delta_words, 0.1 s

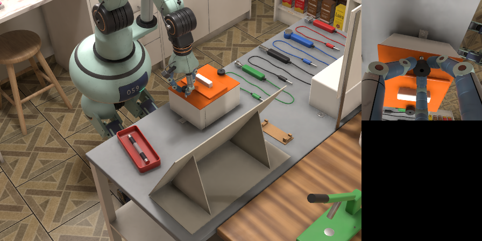R -56 1089 1345, 0 100 -1, -39 1 92, 20, tips 0 -17 145, 16 9 146, -17 10 146. Base. Camera 1218, -4 67 74, 100 7 0

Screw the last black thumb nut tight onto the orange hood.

R left 1 down 2 near 1 tipaway 0 close 15t500514493i481491490m519489489 B500500500
